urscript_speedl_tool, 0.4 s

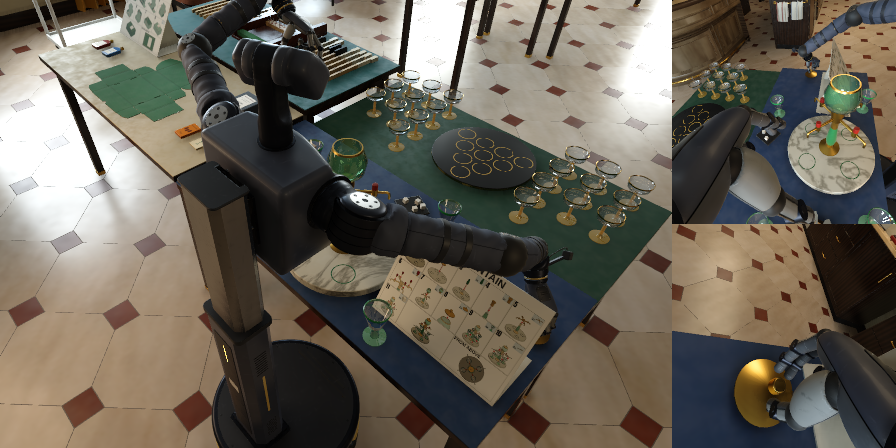R 583 1145 786, 0 100 0, 24 0 -97, 30, tips 15 24 125, 24 70 125, 6 70 126, -10 40 66, -21 39 60. L -102 672 1393, -13 87 -48, -97 0 25, 96, tips 15 10 123, 24 -104 125, 6 -104 125, -10 -40 66, -21 -39 59. Base. Camera 1193, 1 70 72, 100 -2 0

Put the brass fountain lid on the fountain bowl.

speedl(in_tool([0.000, 0.001, 0.008, 0.00, 0.00, 0.00]), a=5) # right
rq_move(223) # right
set_thumb([-0.001, 0.013, 0.000]) # right
set_index([0.000, -0.019, 0.000]) # right
set_middle([0.000, -0.015, 0.000]) # right
set_ring([0.000, 0.000, 0.000]) # right
set_little([0.000, 0.000, 0.000]) # right
speedl(in_tool([0.000, 0.000, 0.000, 0.00, 0.00, 0.00]), a=5) # left
rq_move(1) # left
set_thumb([0.000, 0.000, 0.000]) # left
set_index([0.000, 0.000, 0.000]) # left
set_middle([0.000, 0.000, 0.000]) # left
set_ring([0.000, 0.000, 0.000]) # left
set_little([0.000, 0.000, 0.000]) # left
set_base([0.000, 0.000, 0.000])
